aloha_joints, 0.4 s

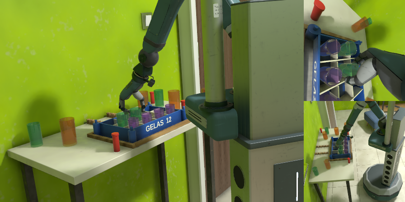R joints -43 24 126 -2 -39, 416 319 87, 28 -25 -93, 28 94 -17, 43, tips 15 17 124, 21 76 125, 4 74 125. Torso joints 612. Base. Camera -848 504 411, 96 -19 -22, -22 -97 -8
[-0.750, 0.411, 2.199, -0.035, -0.679, 0.45, 0.015, 0.017, 0.124, 0.021, 0.076, 0.125, 0.004, 0.074, 0.125, 0.612, 0.000, 0.000, 0.000]

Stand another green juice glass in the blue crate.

[-0.752, 0.414, 2.201, -0.043, -0.678, 0.29, 0.015, 0.024, 0.123, 0.021, 0.071, 0.125, 0.004, 0.071, 0.125, 0.612, 0.000, 0.000, 0.000]
